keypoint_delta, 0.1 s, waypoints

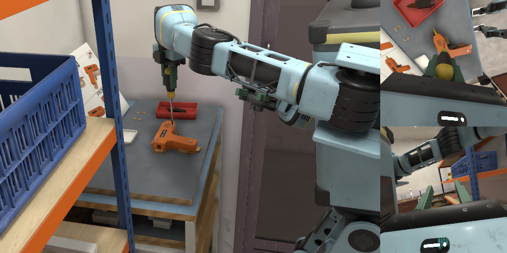R 161 451 977, -47 -42 -78, -86 -1 52, 52. L -68 493 1157, 0 100 -2, 63 -2 -77, 29. Base. Camera 1571, 0 49 87, 100 0 0

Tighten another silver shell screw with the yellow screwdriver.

R500500501499500499499502499 L501500498489500531514499470 B500500500
